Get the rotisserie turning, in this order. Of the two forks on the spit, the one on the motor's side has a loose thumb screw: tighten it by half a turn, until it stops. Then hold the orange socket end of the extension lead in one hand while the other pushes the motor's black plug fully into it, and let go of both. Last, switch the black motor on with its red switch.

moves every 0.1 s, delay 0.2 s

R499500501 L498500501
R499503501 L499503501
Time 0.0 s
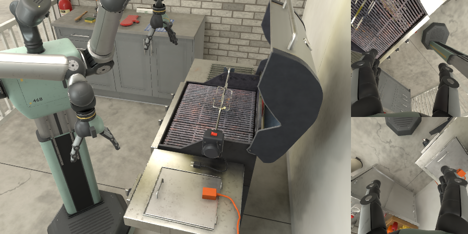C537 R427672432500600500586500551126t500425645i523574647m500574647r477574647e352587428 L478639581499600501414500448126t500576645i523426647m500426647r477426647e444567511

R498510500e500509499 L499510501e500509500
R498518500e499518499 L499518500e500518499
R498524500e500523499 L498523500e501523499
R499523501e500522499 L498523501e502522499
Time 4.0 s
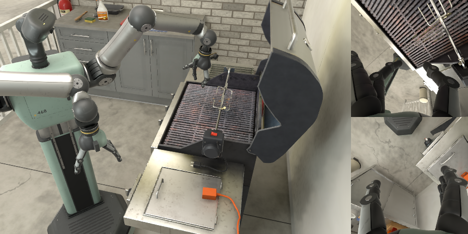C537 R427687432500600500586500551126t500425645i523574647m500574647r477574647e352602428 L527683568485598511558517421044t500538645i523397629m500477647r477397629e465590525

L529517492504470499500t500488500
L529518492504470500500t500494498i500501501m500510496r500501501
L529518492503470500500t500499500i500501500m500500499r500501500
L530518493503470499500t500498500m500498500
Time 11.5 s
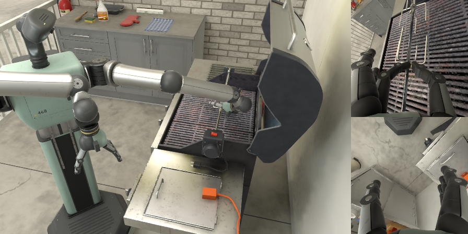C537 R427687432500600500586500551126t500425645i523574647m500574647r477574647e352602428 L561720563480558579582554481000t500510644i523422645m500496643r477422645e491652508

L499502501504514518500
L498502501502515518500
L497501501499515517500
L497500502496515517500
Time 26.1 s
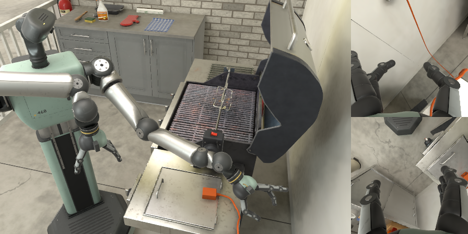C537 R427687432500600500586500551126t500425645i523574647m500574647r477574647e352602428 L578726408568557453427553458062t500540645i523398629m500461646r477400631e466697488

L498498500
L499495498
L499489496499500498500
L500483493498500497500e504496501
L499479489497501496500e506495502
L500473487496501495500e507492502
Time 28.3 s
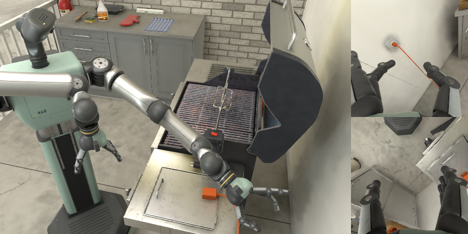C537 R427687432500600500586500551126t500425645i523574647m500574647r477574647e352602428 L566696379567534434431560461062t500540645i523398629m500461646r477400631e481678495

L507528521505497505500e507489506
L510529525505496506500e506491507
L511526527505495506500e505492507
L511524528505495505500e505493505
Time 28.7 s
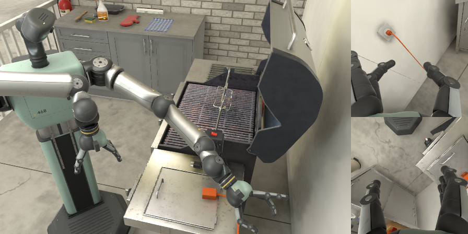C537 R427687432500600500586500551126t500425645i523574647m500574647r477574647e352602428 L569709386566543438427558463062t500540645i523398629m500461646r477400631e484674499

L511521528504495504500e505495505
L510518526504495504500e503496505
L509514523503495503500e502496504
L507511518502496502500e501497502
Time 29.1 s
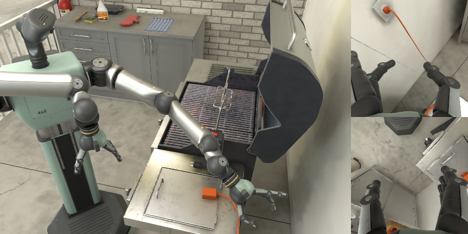C537 R427687432500600500586500551126t500425645i523574647m500574647r477574647e352602428 L574720398567552447426554461062t500540645i523398629m500461646r477400631e487672502

L504508514502497502500e500498502
L502504509e500499500
L500502504
L499500502
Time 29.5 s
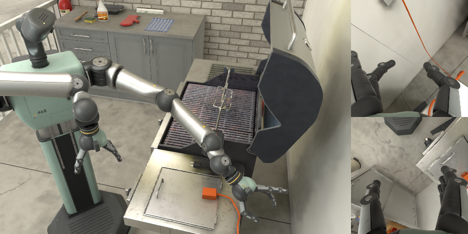C537 R427687432500600500586500551126t500425645i523574647m500574647r477574647e352602428 L578725407567556452426553458062t500540645i523398629m500461646r477400631e488671504

hold
hold
hold
Lt500504501i500503502m500497501r500500499
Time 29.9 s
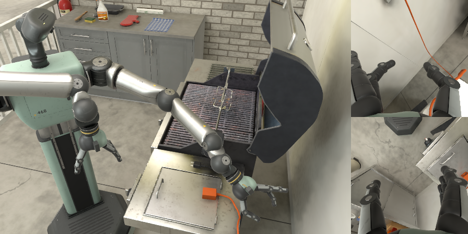C537 R427687432500600500586500551126t500425645i523574647m500574647r477574647e352602428 L578726408567557453426553458062t500540645i523398629m500461646r477400631e488670505

Lt500514503i500511508m500486503r500508506
Lt500526502i500520513m500479502r500513509
Lt500530499i500523514m500472499r500517510
Lt500521498i500518510m500481498r500511506
Lm500487498r500505502
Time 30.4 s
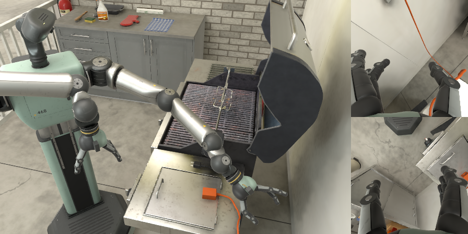C537 R427687432500600500586500551126t500425645i523574647m500574647r477574647e352602428 L578726408567557453426553458096t500558648i523412639m500444649r477413641e488670505

Lt500507498r500499499
Lt500504499
Rt500501500i500499500m500499500r500499500 Lt500500499i500502500m500501500r500501498
R501502501497496498500t500504500i500496500m500496500r500496500 L495500504503503499500t500495500i500505500m500505500r500504498
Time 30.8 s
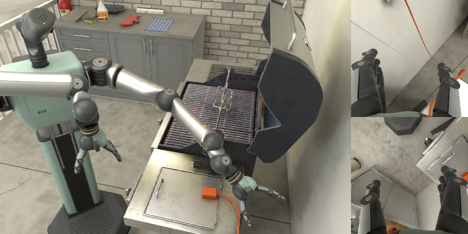C537 R427687432500600500586500551126t500425645i523574647m500574647r477574647e352602428 L578726408567557453426553458126t500574645i523425647m500426647r477426648e488670505

R504506502493491496500t500507500i500493500m500493500r500493500 L489500508507508498500t500492500i500508500m500508500r500508498
R506510503490485493500t500510500i500491500m500491500r500491500 L484500515512514498500t500490500i500509500m500509500r500508498
R509513503486480491500t500510500i500490500m500490500r500490500 L479501519515519498500t500490500i500510500m500510500r500509499
R510514502484478489500t500508499i500490499m500490499r500490499 L476503521517521497500t500492500i500510500m500510500r500509500
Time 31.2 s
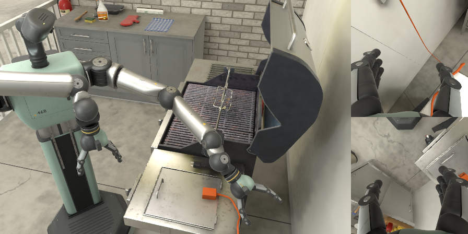C537 R428689432504600493581500559120t500430645i523567647m500567647r477567647e352602428 L575726410565559452424557468117t500568645i523433647m500433647r477434647e490670508

R510515502484478489500t500507499i500490499m500490499r500490499 L475504521518522497500t500494500i500510500m500510500r500510500
R510515501485478489500t500506500i500490500m500490500r500490500 L476504521518522497500t500494500i500511500m500510500r500511500e507483518
R510516501484477489500t500507500i500489500m500489500r500489500e498500500 L475503520518522498500t500494500i500511500m500510500r500511500e505484513
R510516501484477489500t500507500i500489500m500489500r500489500e500500499 L475503521519522498500t500493500i500511500m500510500r500511500e503487510
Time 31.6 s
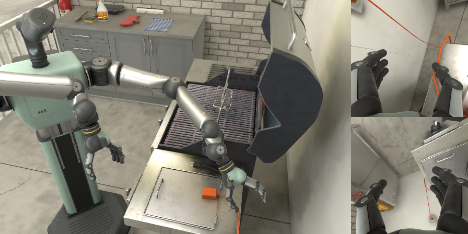C537 R434695432525594476558506581097t500440645i523554646m500554646r477554646e350601428 L565728418552569450423563508096t500559646i523445647m500446647r477446647e495665520

R510515502484478489500t500509500i500488500m500488500r500488500 L476502520518522497500t500492500i500510500m500510500r500510500e502486507
R509516501485478490500t500509500i500495500m500495500r500495500 L476504520518522497500t500491500i500504500m500504500r500505500e501488505
R510516500485478490500t500510500i500495500m500495500r500495500 L476503520518521498500t500491499i500504500m500504500r500504500
R510517500484477489500t500510500i500495500m500495500r500495500 L475504520519521498500t500490499
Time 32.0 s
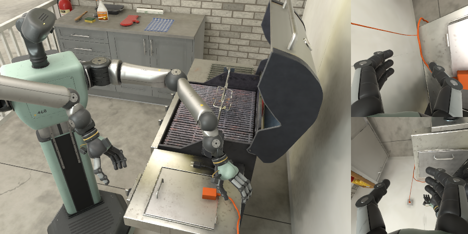C537 R440702433548581467530520593075t500448645i523541647m500541647r477541647e350602427 L555730427539580455435558548076t500552646i523458647m500458647r477458647e497659526

R510517500484477489500t500510499i500496500m500496500r500496500 L475504519519522497500t500498499i500504499m500504499r500504499
R510517500484477489500t500503500i500497500m500497500r500497500e496522480 L474503519518522497500i500501500m500500499r500501500
R511516500484477489500i500499500m500499500r500499500e494524479 L475503519518522497500t500499500m500501500
R511516500484477489500t500502500e493526479 L475504520518522497500t500496500i500501500m500502500r500501500
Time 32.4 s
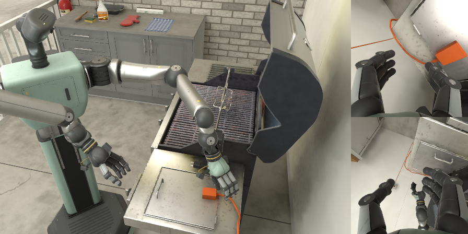C537 R445709433571564470503540592060t500459645i523537647m500537647r477537647e350608422 L544732436530590468458543580065t500544645i523462646m500461647r477462646e497654527

R511516499485477489500t500505500i500498500m500498500r500498500e496528481 L475504519518521497500t500486499i500507500m500507500r500506500
R511516499485477489500t500515498i500493499m500493499r500493499e497533480 L475504519518520497500t500498500i500499500m500499500r500499500
R511515498484477489500t500501500i500501500m500501500r500501500e492547475 L476504518518520497500t500501500i500498500m500498500r500498500
R511515498484477488500t500499500i500502500m500502500r500502500e484558471 L480503515515517498500t500503500
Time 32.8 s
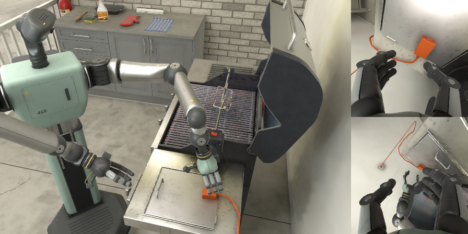C537 R451715433587547484481561577056t500461645i523535647m500535647r477535647e349619414 L534734445525595484489520597056t500538645i523464647m500464646r477464647e497651526

R512515498484477488500e482560475 L485502510510512499500e497493492
R512516499484476488500t500498500e483557481 L491502506506506499500e497492494
R512515500484476489500e485553488 L496500503502502500500e499498497
R512516499484476489500e490550493 Le500501499
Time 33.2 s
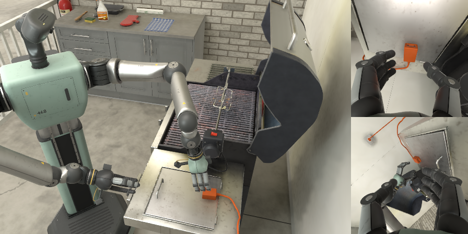C537 R457722432595531505471580552054t500463645i523535646m500535646r477535646e344640404 L526735450526597496512501599061t500540645i523461647m500462646r477461646e496648523

R513516499484477489500e496545499
R513515499484477489500e500543503
R512514499485478490500e506540507
R509512499488482492500e508531508
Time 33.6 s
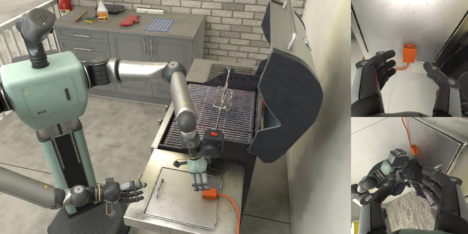C537 R463728433592520533472594520055t500463645i523536646m500536646r477536646e340661401 L526735451525597497512500599061t500540645i523461647m500462646r477461646e495647522

R506509499491487494500e509523508
R503505500495493496500e505513505
R501501501
hold
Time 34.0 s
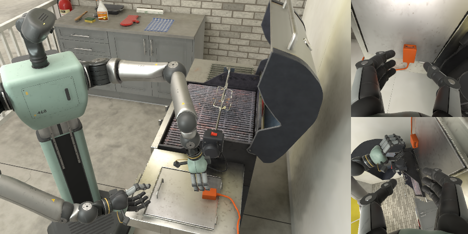C537 R467733432584517551481598498055t500463645i523536646m500536646r477536646e343675403 L526735451525597497512500599061t500540645i523461647m500462646r477461646e495647522

R499499500
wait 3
L499500501
R498500500
hold
L499500500
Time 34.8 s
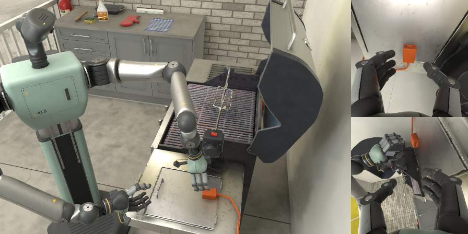C537 R467733433584517551482598498055t500463645i523536646m500536646r477536646e343676404 L526735451525597497512500599061t500540645i523461647m500462646r477461646e495647522

hold
L500503500
L501512500
L502522500500501500500
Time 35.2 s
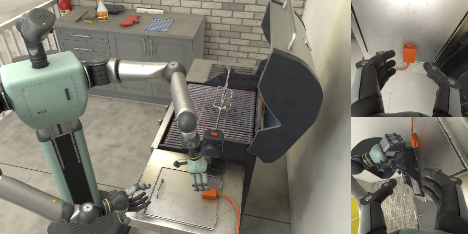C537 R467733432584517551482598498055t500463645i523536646m500536646r477536646e343676404 L526736451525597497512500599061t500540645i523461647m500462646r477461646e495647522

L504527500
L504528500500501499500
R499499501 L503524500
L502518499500501500500
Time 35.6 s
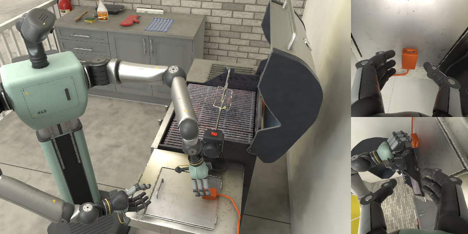C537 R467733432584517551482598498055t500463645i523536646m500536646r477536646e343676404 L528745451525597497513500599061t500540645i523461647m500462646r477461646e495651521

L501515499
L501512500
L500507501
hold
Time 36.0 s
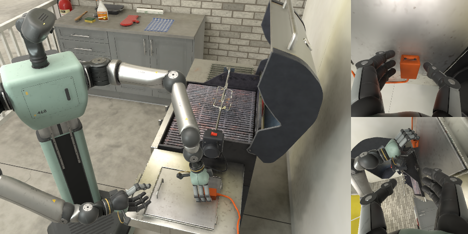C537 R467733432584517551482598498055t500463645i523536646m500536646r477536646e343676404 L529754450525597497514499599061t500540645i523461647m500462646r477461646e495656518

hold
Lt500499500i500501501m500501500r500501500
Lt500495500i500504501m500505500r500505500
Lt500492500i500508501m500508500r500508500
Lt500489500i500511500m500510500r500510500
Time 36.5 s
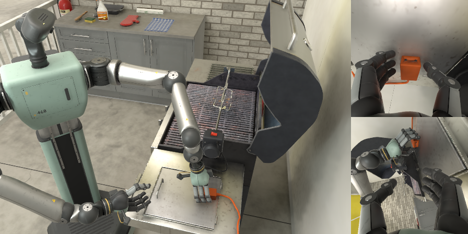C537 R467733432584517551482598498055t500463645i523536646m500536646r477536646e343676404 L529754450525597496515501599061t500540645i523462646m500462646r477461646e495656519

Lt500488500i500512500m500511500r500511500
Lt500494500i500512500m500505500r500505500
Lt500503500i500505500m500505500r500505500
Li500505500m500499500r500500499
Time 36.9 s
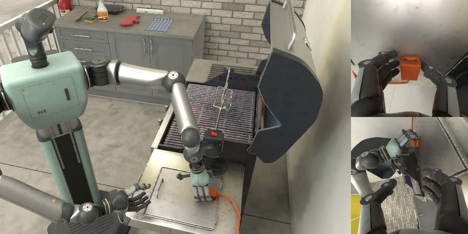C537 R467733432584517551482598498055t500463645i523536646m500536646r477536646e343676404 L529754449525597495515501599041t500531645i523468646m500472647r477472647e495656519

Li500505500
Lm500499500r500499500
hold
hold
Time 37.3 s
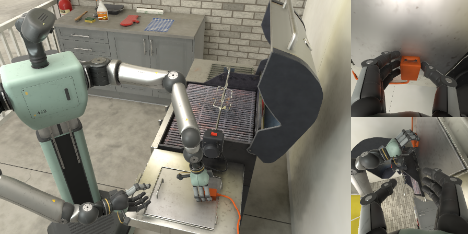C537 R467733432584517551482598498055t500463645i523536646m500536646r477536646e343676404 L529754449525597496514501599043t500533645i523473646m500472647r477473646e495656518

Lt500492499m500505499r500503500
Lt500481495i500508498m500510497r500509498
Lt500473491i500514497m500515496r500514496
Li500513497m500515496r500514496
Lt500476492i500509498m500518495r500516496
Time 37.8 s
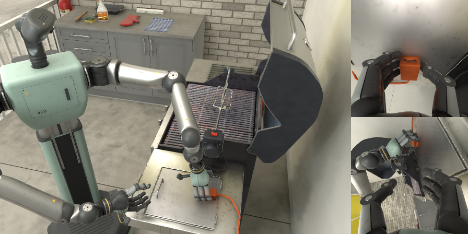C537 R467733432584517551482598498055t500463645i523536646m500536646r477536646e343676404 L529754450525597496514501599037t500528644i523477645m500474646r477474646e495656518

Lt500477492m500519495r500517496
hold
hold
hold
hold
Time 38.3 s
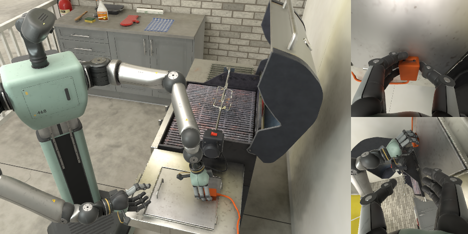C537 R467733432584517551482598498055t500463645i523536646m500536646r477536646e343676404 L529754450526597496515500599036t500527644i523489643m500473646r477474646e495656518

L499501502
L499494502
L499485502e500490501
L497477501500501500500t500479493r500517495e501487505
L494474502500503500500e501486506
L489479503499508501500
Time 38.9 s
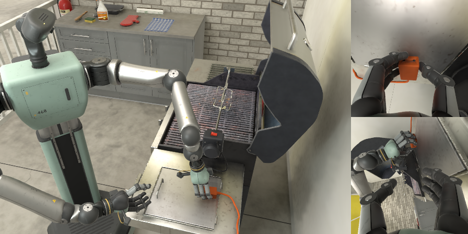C537 R467733432584517551482598498055t500463645i523536646m500536646r477536646e343676404 L529750450525597496515500599036t500526644i523489643m500473647r477474647e495655519

L483485503498515502500
L479490505498520502500t500480493i500499500m500519495
L476492505498522502500t500481494r500516495
L475493505498523502500
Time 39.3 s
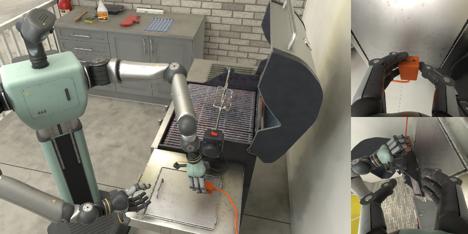C537 R467733432584517551482598498055t500463645i523536646m500536646r477536646e343676404 L524742451522597490531502595036t500526644i523489643m500473647r477474647e496650525

L476492504497523503500
L477493504497523503500m500518495
L477493505498523503500
L476493505498523502500
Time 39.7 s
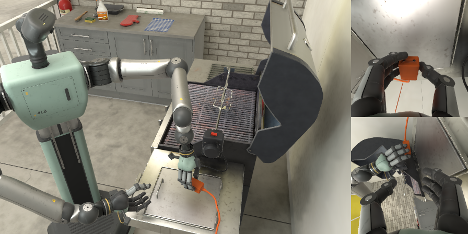C537 R467733432584517551482598498055t500463645i523536646m500536646r477536646e343676404 L513739452513597480561507579036t500527644i523488643m500473647r477474647e498649536

L476493504497523502500e500496514
R504500503 L476493504497523503500
R510500507 L477493504497523503500
R518500512 L477493505498522503500
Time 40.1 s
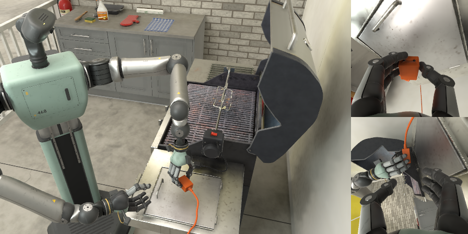C537 R467733432584517551482598498055t500463645i523536646m500536646r477536646e343676404 L503737454502597474584512552036t500527644i523488643m500473647r477474647e498649543

R523500515 L477493504498522503500
R520501513 L482494503498518502500
R515500510 L486496503498513501500
R507499505 L491498502499507501500
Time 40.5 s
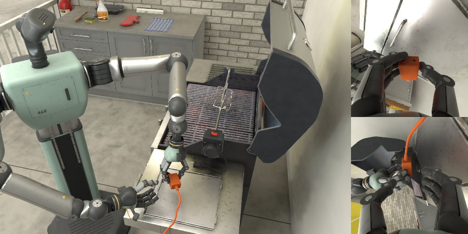C537 R476733438584517552482598498055t500463645i523536646m500536646r477536646e349678407 L493734455489595472596517522036t500527644i523488643m500473647r477474647e498648547

hold
R499500501
hold
L499499501499501500500
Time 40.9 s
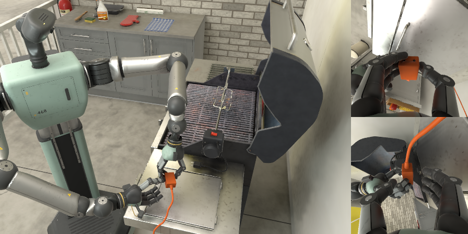C537 R479733439584517551482598498055t500463645i523536646m500536646r477536646e353679410 L490733456486595472597519513036t500527644i523488643m500473647r477474647e498648548

R498500500
L499499500
R497500500
hold
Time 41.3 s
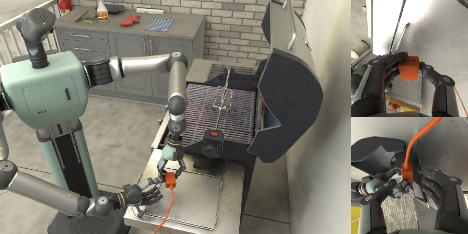C537 R479733439584517551482598498055t500463645i523536646m500536646r477536646e353679410 L491733456485595472598519512036t500527644i523488643m500473647r477474647e498649548

hold
hold
hold
hold
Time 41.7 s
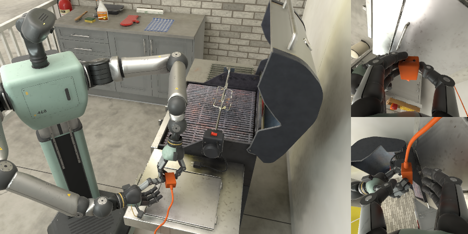C537 R478733439584517551482598498055t500463645i523536646m500536646r477536646e353679409 L491733455485595472598519512036t500527644i523488643m500473647r477474647e498649548

hold
R506500503501499499500
R513500505503498498500
R516501506503497498500
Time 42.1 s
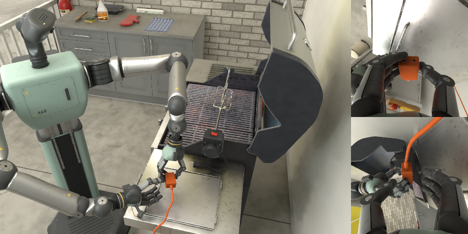C537 R479733439584517552482598498055t500463645i523536646m500536646r477536646e353679409 L491733455485595472598519512036t500527644i523488643m500473647r477474647e498649548

R515501507502498498500
R513500508
R511501508501500499500
R510500507
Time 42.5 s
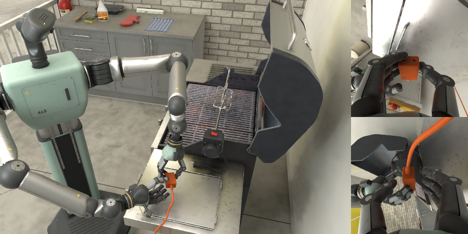C537 R486734442583512555484599501055t500463645i523536646m500536646r477536646e359685415 L491733455485595472598519512036t500527644i523488643m500473647r477474647e498649548

R508501507
R505501504
R501500502
hold
